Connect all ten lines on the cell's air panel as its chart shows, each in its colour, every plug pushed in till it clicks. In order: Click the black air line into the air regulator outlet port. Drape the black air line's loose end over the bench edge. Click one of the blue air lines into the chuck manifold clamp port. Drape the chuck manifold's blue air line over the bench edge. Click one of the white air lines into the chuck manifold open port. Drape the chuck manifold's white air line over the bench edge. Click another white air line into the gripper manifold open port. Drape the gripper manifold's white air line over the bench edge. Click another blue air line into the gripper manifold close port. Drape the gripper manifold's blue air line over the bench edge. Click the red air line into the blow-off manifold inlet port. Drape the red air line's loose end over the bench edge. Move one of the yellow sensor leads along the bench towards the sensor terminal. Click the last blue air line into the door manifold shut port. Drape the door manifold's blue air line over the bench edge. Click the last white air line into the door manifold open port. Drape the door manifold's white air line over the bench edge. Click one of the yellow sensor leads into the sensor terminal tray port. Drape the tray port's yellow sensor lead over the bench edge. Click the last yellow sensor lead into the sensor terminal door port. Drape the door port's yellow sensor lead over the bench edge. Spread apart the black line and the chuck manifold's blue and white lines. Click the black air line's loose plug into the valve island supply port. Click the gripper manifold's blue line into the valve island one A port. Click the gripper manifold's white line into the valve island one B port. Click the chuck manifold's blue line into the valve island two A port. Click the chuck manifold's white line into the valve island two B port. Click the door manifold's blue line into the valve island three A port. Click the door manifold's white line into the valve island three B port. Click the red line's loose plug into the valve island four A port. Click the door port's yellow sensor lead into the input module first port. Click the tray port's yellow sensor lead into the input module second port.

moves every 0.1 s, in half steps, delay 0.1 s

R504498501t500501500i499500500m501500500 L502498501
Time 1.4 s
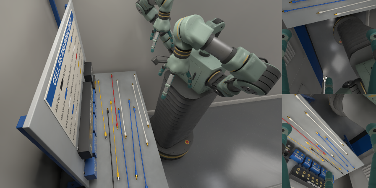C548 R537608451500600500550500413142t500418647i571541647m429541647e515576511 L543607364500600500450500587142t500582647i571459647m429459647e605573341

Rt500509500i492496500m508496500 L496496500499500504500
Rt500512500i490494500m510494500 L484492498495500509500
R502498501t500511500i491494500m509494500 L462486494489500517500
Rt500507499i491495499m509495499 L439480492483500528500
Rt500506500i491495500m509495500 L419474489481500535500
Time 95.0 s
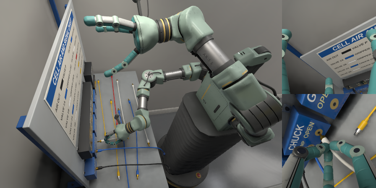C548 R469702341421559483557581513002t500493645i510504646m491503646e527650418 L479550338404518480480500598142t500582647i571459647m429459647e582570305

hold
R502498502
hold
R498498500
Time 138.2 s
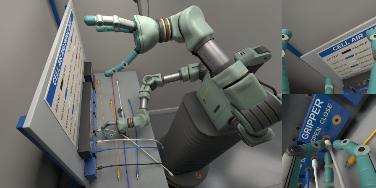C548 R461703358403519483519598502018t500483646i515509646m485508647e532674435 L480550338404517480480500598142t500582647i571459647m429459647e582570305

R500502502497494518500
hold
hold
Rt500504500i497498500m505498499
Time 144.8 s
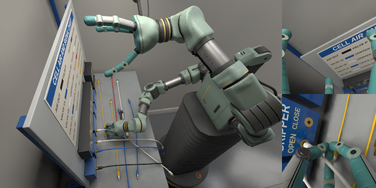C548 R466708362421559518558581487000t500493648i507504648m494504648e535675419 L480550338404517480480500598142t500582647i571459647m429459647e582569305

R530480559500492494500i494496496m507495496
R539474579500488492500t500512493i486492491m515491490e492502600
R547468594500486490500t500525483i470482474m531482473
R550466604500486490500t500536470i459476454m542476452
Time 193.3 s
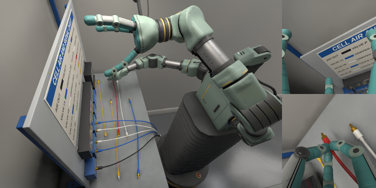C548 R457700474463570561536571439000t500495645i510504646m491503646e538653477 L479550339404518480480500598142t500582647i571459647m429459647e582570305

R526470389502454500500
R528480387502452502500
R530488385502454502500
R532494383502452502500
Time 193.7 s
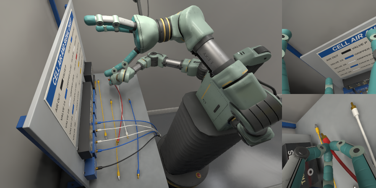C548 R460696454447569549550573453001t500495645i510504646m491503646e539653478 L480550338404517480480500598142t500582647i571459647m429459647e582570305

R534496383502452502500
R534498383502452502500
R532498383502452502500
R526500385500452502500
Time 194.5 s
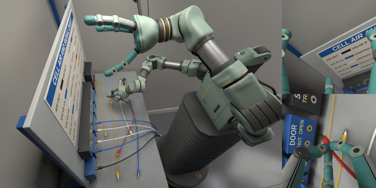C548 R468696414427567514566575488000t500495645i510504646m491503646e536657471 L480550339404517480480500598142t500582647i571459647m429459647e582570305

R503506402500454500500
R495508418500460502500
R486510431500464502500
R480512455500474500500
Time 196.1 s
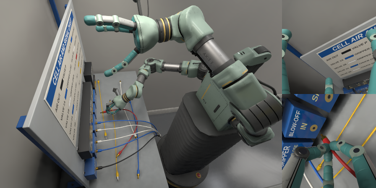C548 R463701392427567485565575514000t500495645i510504646m491503646e534659465 L480550338404517480480500598142t500582647i571459647m429459647e582570305

R488500494497502518500
R484500493495504524500
R484500491495504522500
R486500494495502518500
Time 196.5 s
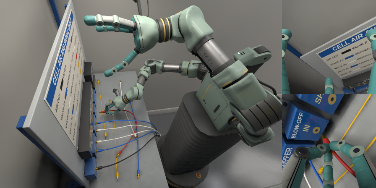C548 R460702391420559485558581511000t500495645i510504646m491503646e535663464 L480550338404517480480500598142t500582647i571459647m429459647e582570305

hold
R498496498500500506500m507498497
hold
hold
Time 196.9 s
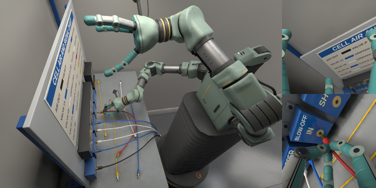C548 R458702391417553485552585510000t500495645i510504646m491503646e535664464 L479550338404518480480500598142t500582647i571459647m429459647e582570305

hold
hold
R502498498
R498498498
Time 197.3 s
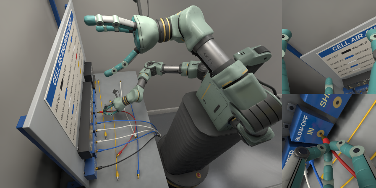C548 R458701391417553485552585510000t500495645i510504646m491503646e535664464 L480550338404517480480500598142t500582647i571459647m429459647e582570305

R494498496
R492496496
R492496496
R494496498
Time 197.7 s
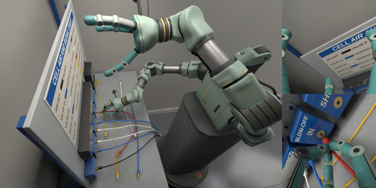C548 R457702390417553485552585510000t500495645i510504646m491503646e534664463 L480550338404517480480500598142t500582647i571459647m429459647e582570305

hold
hold
Ri492497497
hold
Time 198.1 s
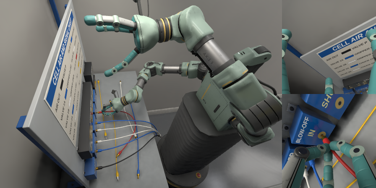C548 R456702390417553485552585510000t500495645i510504646m492503646e534664463 L480550338404517480480500598142t500582647i571459647m429459647e582570305

Rm508498496
R498496498t500503498i491496495m509497495
R496496498t500504498i490496494m510496494
R492498498i489495494m511496494
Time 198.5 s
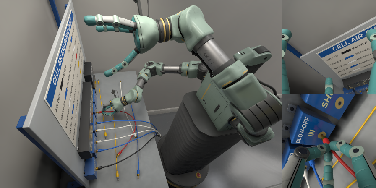C548 R456702390417553485552585510000t500495644i509504646m491503646e534664463 L480550338404517480480500598142t500582647i571459647m429459647e582570305

R490498498t500501500i492497497m508498497
R488498498m508497496
R488496496t500502499i491496495m509496495
R490498496t500503499i491496495m510495495
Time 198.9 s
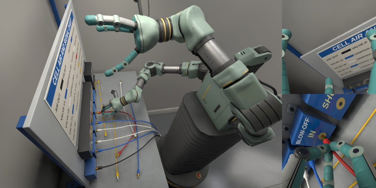C548 R455702390417554485553584510000t500495645i508504646m491504647e534664462 L480550339404517480480500598142t500582647i571459647m429459647e582570305

Rt500502499i493497496m508496496
hold
hold
hold
hold
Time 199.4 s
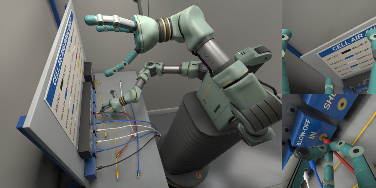C548 R454702390417554485553584510000t500496645i509504646m491505647e534664461 L480550339404517480480500598142t500582647i571459647m429459647e582570305

R500498498t500501500i494497497m507496497
Rt500496500i498500498m502499498
R502498500t500490502i503503500m496502500
R504498500498500502500t500488502i506504501m494504500
R508498500498500510500i506504501m494504500
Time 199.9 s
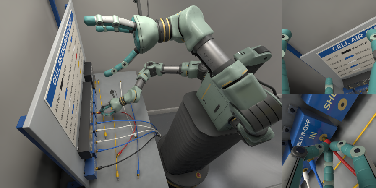C548 R454702390417553485552585510010t500487646i511506646m489506646e534664462 L479550338404518480480500598142t500582647i571459647m429459647e582570305

R508500498495500518500m496503500
R508504500495498530500t500499500i501501500m499501500
R504506502491498540500
R506510502490498546500
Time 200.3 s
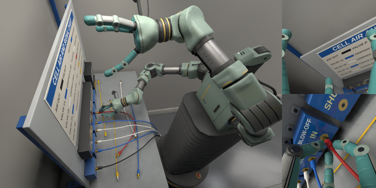C548 R454702390410540483539592507018t500483647i515509647m485509646e537670463 L480550338404517480480500598142t500582647i571459647m429459647e582569305

R506508500490498546500
R506506498493498540500
R506504498493496532500
R504502500495498520500
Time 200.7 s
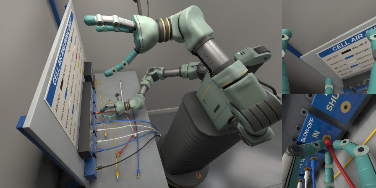C548 R455703390403516480516599503018t500483647i515509647m485509646e541679464 L479550338404517480480500598142t500582647i571459647m429459647e582570305

hold
R502498498500500504500
R502498498t500505500i497498500m503498500
Ri496497500
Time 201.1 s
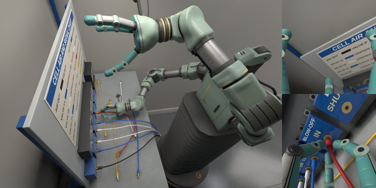C548 R455704390403512479512599502017t500484647i514508647m486508646e542681464 L480550338404517480480500598142t500582647i571459647m429459647e582570305

Rt500505500i496497500m504498500
Rt500505500i495497500m504498500
Rt500505500i495498500m504498500
Rt500505500i500500499m504498500
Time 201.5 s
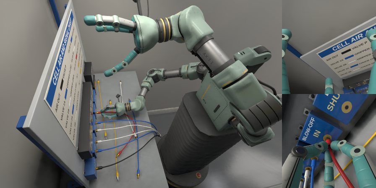C548 R455704390403512479512599502006t500490647i510506647m490506647e542681464 L480550338404517480480500598142t500582647i571459647m429459647e582570305

Rt500508496i490494494m509495495
Rt500522485i471484478m527484479
Rt500519487i473485481m524485481
R498494498t500519488m524486482
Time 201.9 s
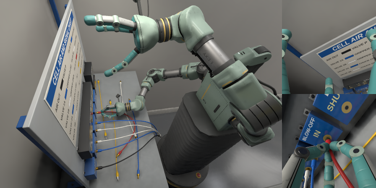C548 R455704390403512479512599502002t500493646i509504646m491505646e542681464 L480550338404517480480500598142t500582647i571459647m429459647e582570305

R496490498t500520487i473486480m525485481
R492490498m526485480
R488492498t500521486i472485478m527484479
R486494496t500522485i471484477m527484478
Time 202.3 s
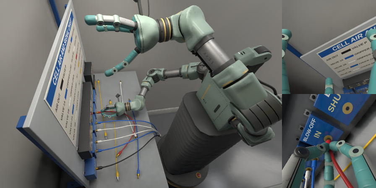C548 R454703390403512479512599502001t500493646i509504646m492505646e542681464 L480550339404517480480500598142t500582647i571459647m429459647e582570305

R484494495t500523485i470484476m528483477
R480492495t500523484i469484475m529483476
R478492495t500524484i469483474m530482475
R476492495t500524483i468483473m530482474
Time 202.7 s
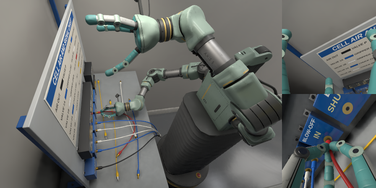C548 R453703390403512479512599502001t500494646i509504646m492505646e542680463 L480550339404517480480500598142t500582647i571459647m429459647e582570305

R476492495t500525482i467482472m531482473
Rt500526482i467482471m532481472
R480492495t500526481i466481470m533481471
Rt500527480i465481468m533480469
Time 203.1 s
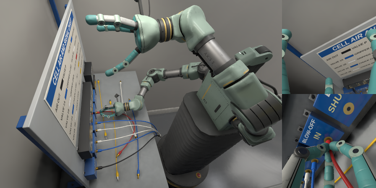C548 R453703390403513479513599502001t500494646i509504646m492505646e541680462 L480550339404517480480500598142t500582647i571459647m429459647e582570305

hold
Rt500528479i464480466m535480467
R482492497
R488494498t500529477i463480464m536479465
R496494500
R498496500t500521485i471484476m528483477
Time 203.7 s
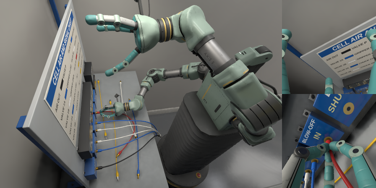C548 R453703390403513479513599502001t500494646i509504646m492505646e541680462 L480550339404517480480500598142t500582647i571459647m429459647e581570306

R500496498t500503496i490496493m509494493
R500496498t500489500i506505500m494503500
R502494498t500488501i508507501m491505501
Rt500487502i508508502m491506502
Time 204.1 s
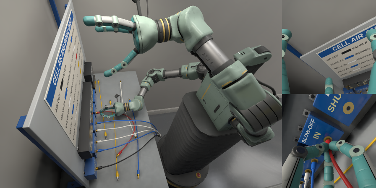C548 R452703389403512479512599502008t500488645i511505645m489506645e541681463 L479550338404518480480500598142t500582647i571459647m429459647e582570305

Rt500495501i505504501m495504501
Ri501501500m499501500
Rt500502500
hold
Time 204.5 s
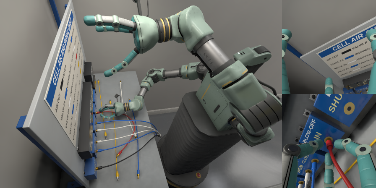C548 R453703390403512479512599502024t500480646i517510647m483510646e542681463 L480550338404517480480500598142t500582647i571459647m429459647e582570305

R504498500
R506498500500506496500
R510498500500510488500
R516498499499518480500
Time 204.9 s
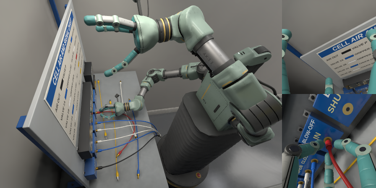C548 R453703390403514482514599502023t500481646i517510646m483510646e542681462 L480550338404517480480500598142t500582647i571459647m429459647e582570305

R518500501499522472500
R520504503501526468500e485498463
R518504503501528466500e483496459
R514504504501530466500
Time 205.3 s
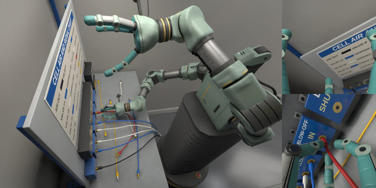C548 R456705391405531496531595498023t500481646i517510646m483510646e540681458 L480550338404517480480500598142t500582647i571459647m429459647e582570305

R512506504499530466500
R512508506501528466500
R512508504501528466500
R512506504501524472500
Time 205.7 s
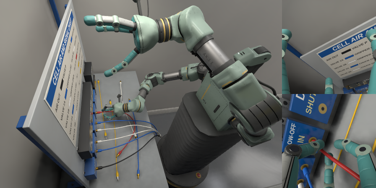C548 R458707392414550511549587492023t500481646i517510646m483510646e538681450 L480550338404517480480500598142t500582647i571459647m429459647e582570305

R508502504501520478500
R506500502500512486500
hold
hold
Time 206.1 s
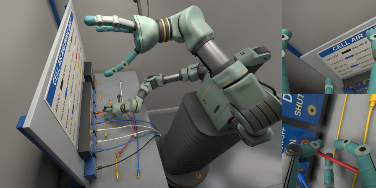C548 R459708393421559519557581487023t500481646i517510646m483510646e537681445 L480550338404517480480500598142t500582647i571459647m429459647e582570305

Rt500504500i497498500m503498500
Rt500505500i496497500m504498500
Rt500505500
Rt500505500i496497500m504498500
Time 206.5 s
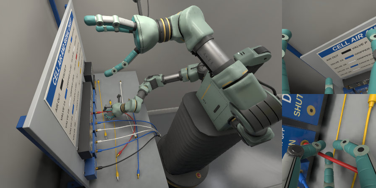C548 R459708393421559519557581487015t500486647i514508647m486508646e537681444 L480550338404517480480500598142t500582647i571459647m429459647e582570305

Rt500505500i496498500m504498500
Rt500505500i496498500m504498500
Rt500505500i495498500m504498500
Rt500505500i495497500m504497500
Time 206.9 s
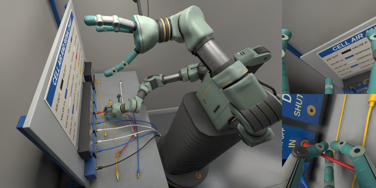C548 R459708393421559519557581487004t500491647i509505647m490506647e537681444 L480550338404517480480500598142t500582647i571459647m429459647e582570305

Rt500506500i495497500m504497500
Rt500506500i495497500m504497500
R504496502t500507499i494496499m505497500
R508494508500498500500i493495498m506496499
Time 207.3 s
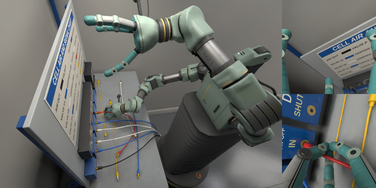C548 R459708393421559519557581487000t500494649i507505649m492505648e537681444 L480550338404517480480500598142t500582647i571459647m429459647e582570305

R513492518500498498500m508495498
R521486539500498496500t500515492i484490489m515491490
R530480557498498494500t500528482i468481473m531482474
R539472579498496490500t500539468i457475452m541476453
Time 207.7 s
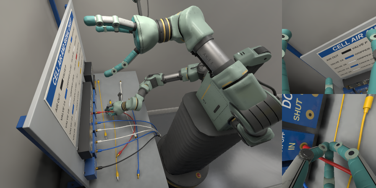C548 R462707398422560518559580487000t500495649i505504649m494504648e538681451 L479550338404518480480500598142t500582647i571459647m429459647e582570305

R547468592498494488500t500541464i456473445m543474447
R550464602498494488500i456473445m543474447
R552466604498494488500
R552466604498494486500
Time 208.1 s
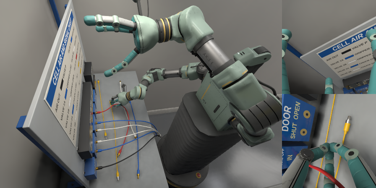C548 R470702415426566514565575489000t500497648i504505648m495504648e543678469 L480550338404517480480500598142t500582647i571459647m429459647e582570305

R552464602498494486500
R555462596498494486500
R559460586498496486500
R566456562499498484500
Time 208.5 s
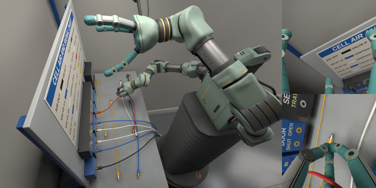C548 R479696432431572511571570490000t500497648i504505648m495504648e550671486 L480550339404517480480500598142t500582647i571459647m429459647e582570305

R575450533497502482500
R584446497497504480500
R591442469495508478500
R596438451495510476500
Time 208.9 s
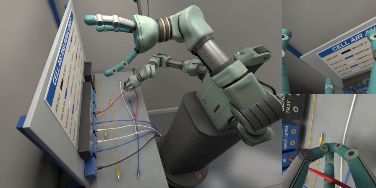C548 R493688434440579511578561487000t500497648i504505648m495504648e550661491 L480550339404517480480500598142t500582647i571459647m429459647e582570305

R598436443495512476500
R600440442495512474500
R600446442495512474500
R596466449495510474500
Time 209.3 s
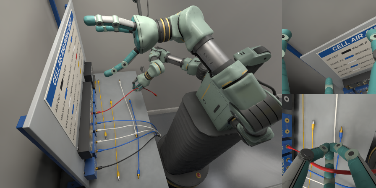C548 R509679425452587512585549480000t500497648i504505648m495504648e543643486 L479550338404517480480500598142t500582647i571459647m429459647e582570305

R588492453495510472500
R577528463495508472500
R569554468493508470500
R563578474493506470500
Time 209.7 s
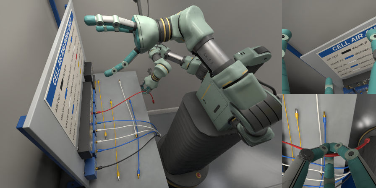C548 R523681418467594511590535474000t500496648i504505648m495504648e539636480 L480550338404517480480500598142t500582647i571459647m429459647e582570305

R559592478491506470500
R559598480491504472500e504592496
R557598480491504472500e508596492
R551588482493504474500e512592496
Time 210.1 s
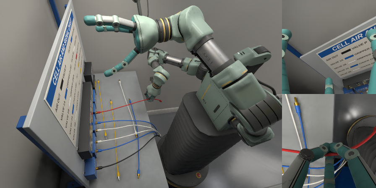C548 R534698415484599507594517470000t500496648i504504648m495504648e539649479 L479550339404517480480500598142t500582647i571459647m429459647e582570305

R545576486495504478500
R532554489497504484500
R524536491496502490500
R514518494
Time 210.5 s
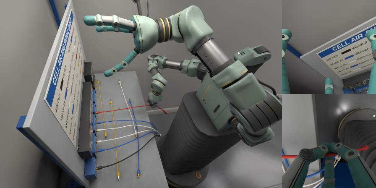C548 R540710412496600505594505467000t500496648i504505648m495504648e541660479 L480550339404518480480500598142t500582647i571459647m429459647e582570305

hold
hold
hold
hold
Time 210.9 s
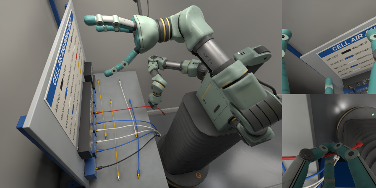C548 R541711412497600504594504467000t500496648i504505648m495504648e541661479 L480550339404517480480500598142t500582647i571459647m429459647e582570305

hold
R502500498498500500500t500534470i460475453m539476454
R502506498496500500500t500511488i481487479m519488480
R502514496492500498500t500481498i512505496m488506496
